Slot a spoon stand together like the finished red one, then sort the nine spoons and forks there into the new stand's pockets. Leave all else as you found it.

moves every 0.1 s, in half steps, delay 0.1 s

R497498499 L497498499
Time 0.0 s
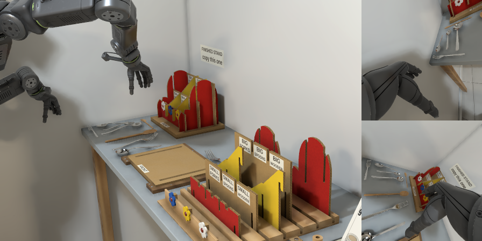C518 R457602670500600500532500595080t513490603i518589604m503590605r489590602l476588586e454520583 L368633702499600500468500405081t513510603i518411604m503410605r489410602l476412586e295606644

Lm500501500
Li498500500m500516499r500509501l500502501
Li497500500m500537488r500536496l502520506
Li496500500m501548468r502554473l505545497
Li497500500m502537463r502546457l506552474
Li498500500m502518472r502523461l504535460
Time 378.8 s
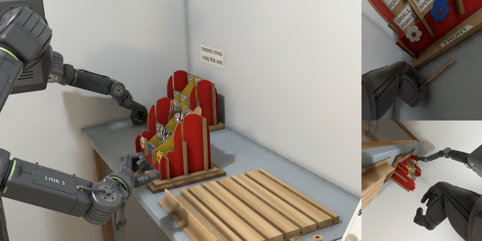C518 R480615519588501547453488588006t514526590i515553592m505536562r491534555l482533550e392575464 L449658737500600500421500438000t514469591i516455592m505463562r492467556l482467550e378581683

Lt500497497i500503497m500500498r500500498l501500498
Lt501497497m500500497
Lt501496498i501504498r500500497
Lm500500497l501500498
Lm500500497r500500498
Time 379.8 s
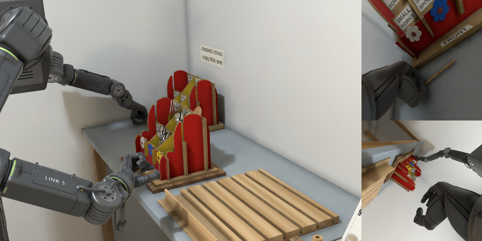C518 R480615519588501547453488588006t514526590i515553592m505536562r491534555l482533550e392575464 L449658737500600500421500438000t515468590i516456591m505463557r492467551l482467546e378581683

L500468500
L498458501i500504498m500499499r500499499l500499499
L497460499
L497472499
hold
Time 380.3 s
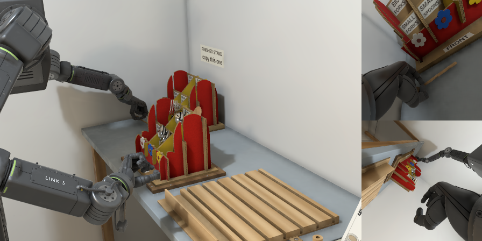C518 R480615519588501547453488588006t514526590i515553592m505536562r491534555l482533550e392575464 L449652737500600500421500438000t515468590i516456592m505463554r492466549l482466544e374578684

Lr500499499l500499500
hold
hold
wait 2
L497492484507510502500
L494484470512518504500
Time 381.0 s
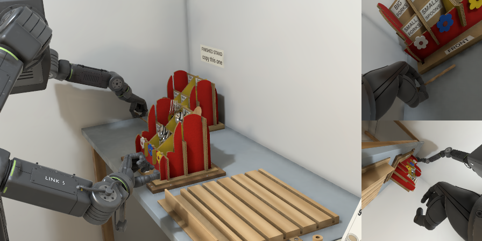C518 R480615519588501547453488588006t514526590i515553592m505536562r491534555l482533550e392575464 L449651737500600500421500438000t515468590i516456592m505462554r492465548l482465544e373578685

L489476455520528508500
L488472445522534509500
L486472439524538509500
L486472439524538509500
L486470439524538509500
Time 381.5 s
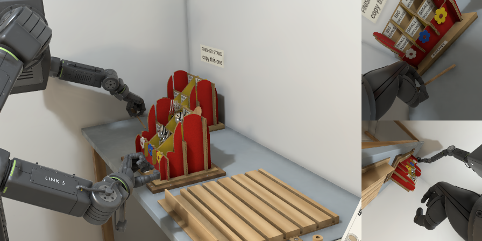C518 R480615519588501547453488588006t514526590i515553592m505536562r491534555l482533550e392575464 L447645727496599517409503458000t515468590i516456592m505462554r492465548l482465544e364574686

L486470439525538511500
L486472439527538510500
L486472439527538510500
L487472441524538509500
L487470441524538509500
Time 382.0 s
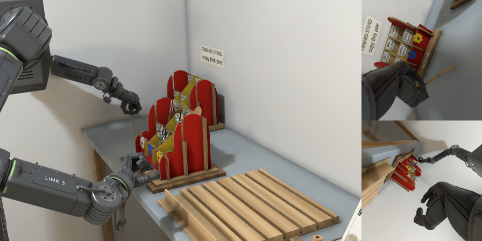C518 R480615519588501547453488588006t514526590i515553592m505536562r491534555l482533550e392575464 L444639715496592538401501487000t515468590i516456592m505462554r492465548l482465544e355569688

L489468442525538506500
L491466442526538502500
L495464442525538498500e482466510
L498462444523538494500
L499462446523538492500
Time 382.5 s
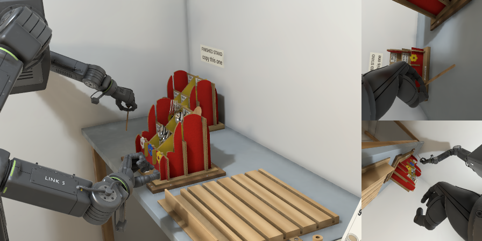C518 R480615519588501547453488588006t514526590i515553592m505536562r491534555l482533550e392575464 L443631703508583555401498516000t515468590i516456592m505462554r492465548l482465544e350562690

L499460446522538490500
L499460448522540490500
L501460447524540490500
L501460447524540490500
L501460447524538490500
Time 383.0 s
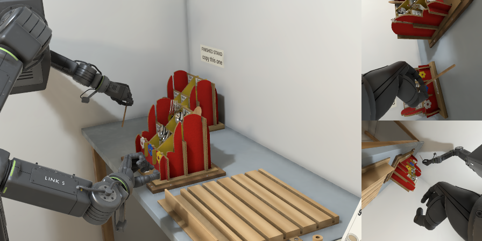C518 R480615519588501547453488588006t514526590i515553592m505536562r491534555l482533550e392575464 L444622691531571564411499545000t515468590i516456592m505462554r492465548l482465544e347555691

L502460449522538490500
L501462447521538489500
L506464441521540489500
L509466432521540487500
L518468420518540485500
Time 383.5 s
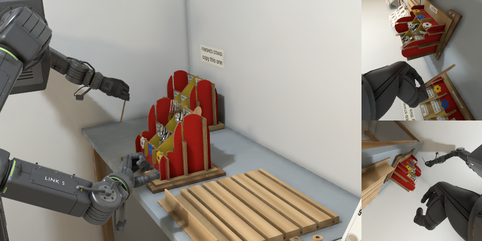C518 R480615519588501547453488588006t514526590i515553592m505536562r491534555l482533550e392575464 L446613679555556562427495569000t515468590i516456592m505462554r492465548l482465544e345549692

L525472405515540482500
L532474394513540481500
L536478389513542481500
L540478385511540482500
L545480384509538482500
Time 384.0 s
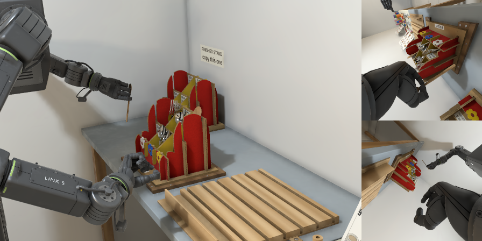C518 R480615519588501547453488588006t514526590i515553592m505536562r491534555l482533550e392575464 L453607657578540547451493587000t515468590i516456592m505462554r492465548l482465544e346558690

L551484382506530487500
L559488381505520490500
L564490382503512495500
L567492380
L569494380
